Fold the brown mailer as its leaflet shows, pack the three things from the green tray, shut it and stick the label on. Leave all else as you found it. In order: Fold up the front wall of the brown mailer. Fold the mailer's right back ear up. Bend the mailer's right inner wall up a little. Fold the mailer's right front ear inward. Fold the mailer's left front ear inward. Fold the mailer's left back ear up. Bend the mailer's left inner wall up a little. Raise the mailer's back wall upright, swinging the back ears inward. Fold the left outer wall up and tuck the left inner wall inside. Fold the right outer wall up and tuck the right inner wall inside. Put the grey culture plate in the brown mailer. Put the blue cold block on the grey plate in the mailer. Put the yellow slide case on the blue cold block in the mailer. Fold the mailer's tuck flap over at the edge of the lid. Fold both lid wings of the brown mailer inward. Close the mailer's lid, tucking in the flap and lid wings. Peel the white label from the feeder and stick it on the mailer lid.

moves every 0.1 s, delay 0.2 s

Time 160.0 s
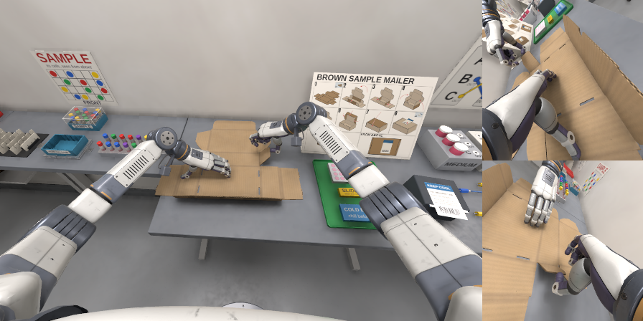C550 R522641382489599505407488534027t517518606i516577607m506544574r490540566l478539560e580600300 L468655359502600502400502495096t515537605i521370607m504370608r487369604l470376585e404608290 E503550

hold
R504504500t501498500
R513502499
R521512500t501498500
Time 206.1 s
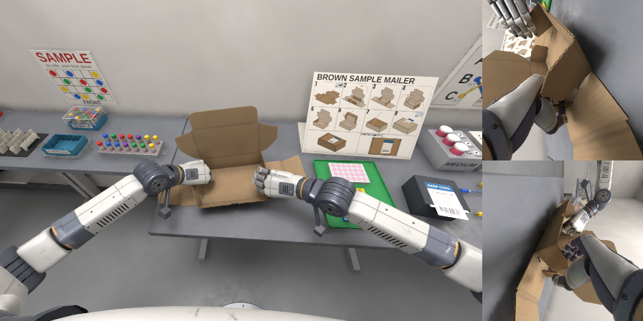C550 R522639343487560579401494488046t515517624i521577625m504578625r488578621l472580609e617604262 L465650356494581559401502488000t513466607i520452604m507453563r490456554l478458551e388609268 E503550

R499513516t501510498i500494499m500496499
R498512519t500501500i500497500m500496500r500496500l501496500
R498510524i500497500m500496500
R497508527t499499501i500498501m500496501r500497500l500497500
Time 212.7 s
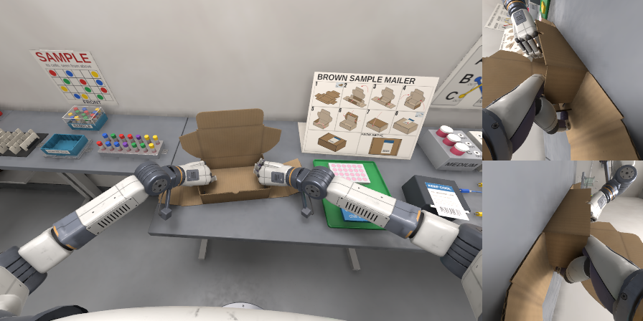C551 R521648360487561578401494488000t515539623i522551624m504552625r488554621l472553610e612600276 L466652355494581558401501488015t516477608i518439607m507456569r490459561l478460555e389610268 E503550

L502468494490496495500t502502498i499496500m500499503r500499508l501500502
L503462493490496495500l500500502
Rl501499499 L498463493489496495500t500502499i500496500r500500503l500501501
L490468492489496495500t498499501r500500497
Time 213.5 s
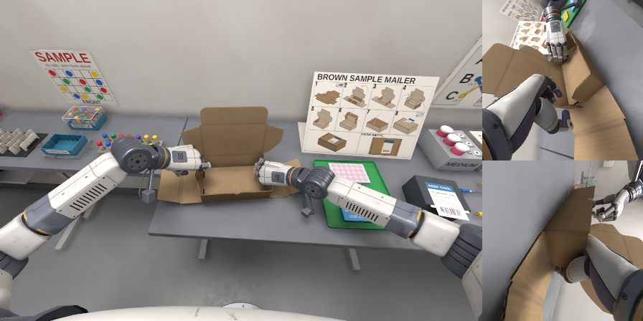C551 R521648360487561578401494488000t516539623i522551624m504552624r488553621l473552608e612600276 L458631349500593536403509477019t517478606i517431608m507456574r490460568l478461559e380599269 E503550

L451514500489496496500t499503500i499496500
L455526503489496496500t500502500
L463534505490496495500t500503500i500497500
L476537506490496495500i500498500
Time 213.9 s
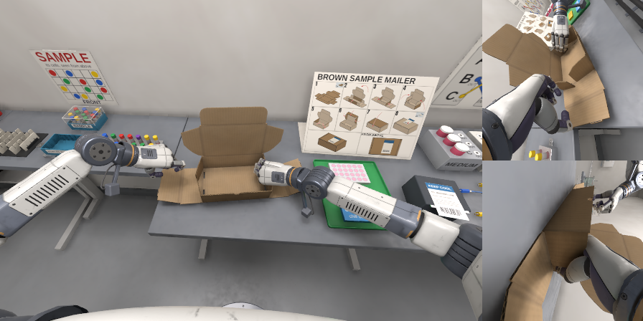C551 R521648360487561578401494488000t516539623i522551624m504552625r488553621l474553609e612600276 L439636348504598522405511471024t516480606i516426608m507456574r490460566l478461559e373591262 E503550

L490539504490496496500t500504501i500496500
Rt503525489m501493496l499499500 L501539503489496496500
L510530503492497497500
L518516503
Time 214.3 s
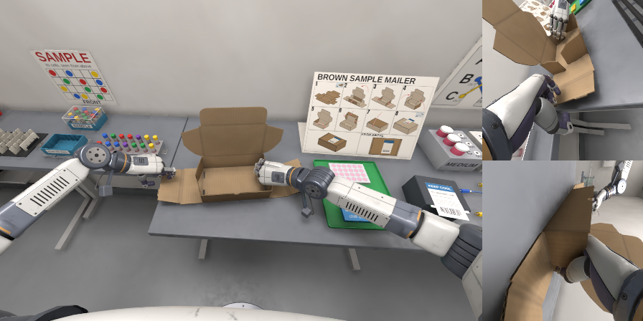C551 R521648360487561578401494488000t515539623i522551624m504552625r488553621l473553609e612600276 L433651349510599508407512464029t516483607i516423608m507456574r490460566l478461559e377597264 E503550

L522499503499499499500
Rl501498499 L521485503501497498500
L519473503502497496500
L518464503503498494500
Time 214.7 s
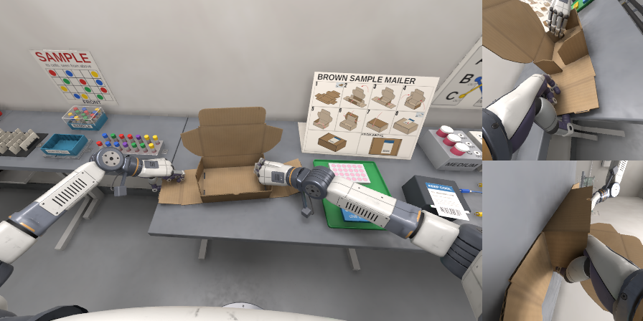C551 R521648360487561578401494488000t516539623i522551624m504552624r488553621l473553609e612601276 L440652350513599505409514461030t516484607i516422608m507456574r490460566l478461559e380600266 E503550

L520461503503499493500
L524461503503499493500t499500499
Ri498486493l500501501 L529465503503500493500
L534468504503500493500
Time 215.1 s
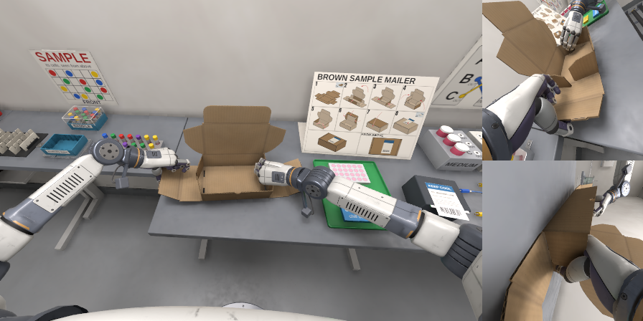C551 R521648361487561578401494488000t516539623i522552625m504552624r488552620l474551608e612600276 L449638351521597510411523460031t516485607i516422608m507456574r490460566l478461559e379599267 E503550

L538475505502500494500
L542482506t501498499
L545491506
L543497506t501496499
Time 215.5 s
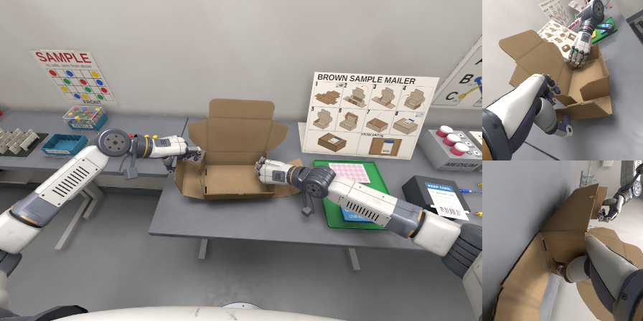C550 R522647361487560579401494488000t516539623i524551625m504551624r488551620l473552609e612600276 L463627352528595512413530461032t515486608i516422608m507456574r490459566l478461559e384601273 E503550

L520498502501501499500t501496498
L482495498503503499500
Rt503525488i495485492m500495497l500499499 L450494494505504500500t501496498
L438498489505505500500r500501500
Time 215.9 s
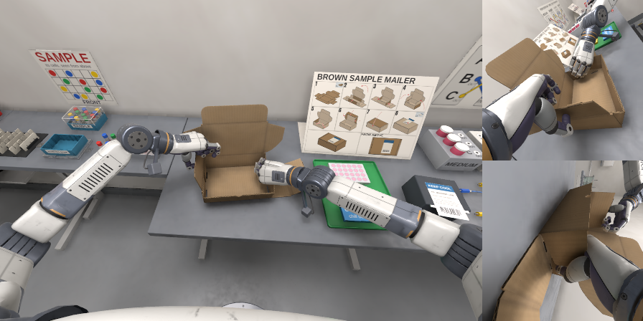C551 R521647361487561578401494488000t516539623i525551625m504551624r488551620l473553609e611600276 L470625353528595514412531463030t516484607i516422608m507456574r490459566l478461559e386602276 E503550

L438503485504505500500t500500499
L440508483504506500500t500502501
Ri497484493r500497499 L441509482505506501500
L441509482505506501500
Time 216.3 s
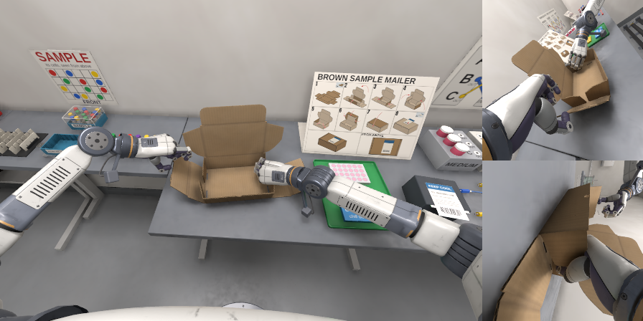C551 R521647361487561578401494488000t515540623i523552625m504552624r488552620l473552609e612600276 L446625348529594518410533472028t517482606i516422608m507456574r490460566l478461559e375595262 E503550

L440509483505505501500
L441510482504505501500
Rt504523489i501485492r501496498 L454508486503504501500
L476504493
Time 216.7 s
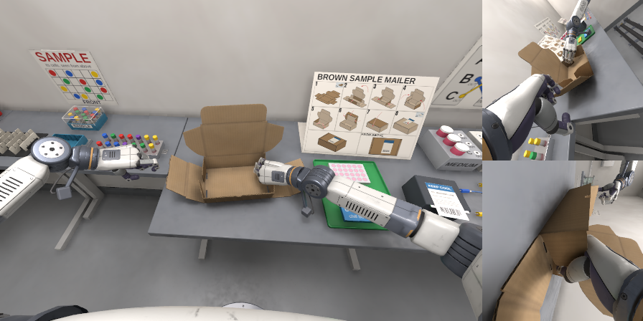C551 R521648361487561578401494488000t515540623i519552625m504552624r488552620l472552609e612600276 L423629341530593522408534481029t516483607i516422608m507456574r490460566l478461559e368588250 E503550

hold
L500501500500501500500
hold
hold
